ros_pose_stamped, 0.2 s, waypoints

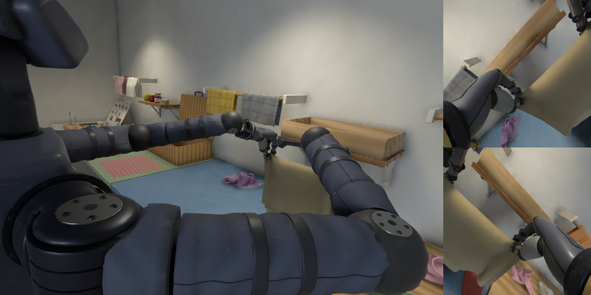R 739 -264 297, 46 -6 -89, 89 10 45, 2, tips 17 36 124, 21 54 127, 4 53 127, -13 47 122, -28 49 109. L 766 -49 294, 46 -5 -89, -84 32 -45, 1, tips 18 -35 125, 21 -52 126, 8 -50 127, -12 -47 122, -27 -49 110. Base. Camera -12 -469 556, 73 62 -27, 66 -75 5
right_pose: {position: {x: 0.7387, y: -0.2645, z: 0.2966}, orientation: {x: 0.656, y: 0.717, z: 0.135, w: 0.195}}
right_gripper: {position: 0.0019}
right_thumb: {thumb_x: 0.0166, thumb_y: 0.0364, thumb_z: 0.1245}
right_index: {index_x: 0.0210, index_y: 0.0537, index_z: 0.1266}
right_middle: {middle_x: 0.0044, middle_y: 0.0529, middle_z: 0.1272}
right_ring: {ring_x: -0.0125, ring_y: 0.0466, ring_z: 0.1218}
right_little: {little_x: -0.0277, little_y: 0.0486, little_z: 0.1092}
left_pose: {position: {x: 0.7663, y: -0.0495, z: 0.2944}, orientation: {x: -0.563, y: 0.792, z: -0.159, w: 0.175}}
left_gripper: {position: 0.0008}
left_thumb: {thumb_x: 0.0176, thumb_y: -0.0351, thumb_z: 0.1247}
left_index: {index_x: 0.0210, index_y: -0.0516, index_z: 0.1260}
left_middle: {middle_x: 0.0085, middle_y: -0.0502, middle_z: 0.1271}
left_ring: {ring_x: -0.0124, ring_y: -0.0468, ring_z: 0.1215}
left_little: {little_x: -0.0272, little_y: -0.0493, little_z: 0.1096}
base: {forward: 0.0000, left: 0.0000, turn_left: 0.000}

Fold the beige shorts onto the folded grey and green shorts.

right_pose: {position: {x: 0.7404, y: -0.2657, z: 0.2719}, orientation: {x: 0.656, y: 0.716, z: 0.136, w: 0.196}}
right_gripper: {position: 0.0000}
right_thumb: {thumb_x: 0.0192, thumb_y: 0.0715, thumb_z: 0.1073}
right_index: {index_x: 0.0190, index_y: 0.0291, index_z: 0.1155}
right_middle: {middle_x: 0.0044, middle_y: 0.0403, middle_z: 0.1203}
right_ring: {ring_x: -0.0125, ring_y: 0.0465, ring_z: 0.1218}
right_little: {little_x: -0.0276, little_y: 0.0486, little_z: 0.1092}
left_pose: {position: {x: 0.7678, y: -0.0487, z: 0.2685}, orientation: {x: -0.563, y: 0.792, z: -0.160, w: 0.177}}
left_gripper: {position: 0.0005}
left_thumb: {thumb_x: 0.0199, thumb_y: -0.0699, thumb_z: 0.1083}
left_index: {index_x: 0.0189, index_y: -0.0291, index_z: 0.1148}
left_middle: {middle_x: 0.0046, middle_y: -0.0375, middle_z: 0.1206}
left_ring: {ring_x: -0.0124, ring_y: -0.0474, ring_z: 0.1215}
left_little: {little_x: -0.0271, little_y: -0.0492, little_z: 0.1096}
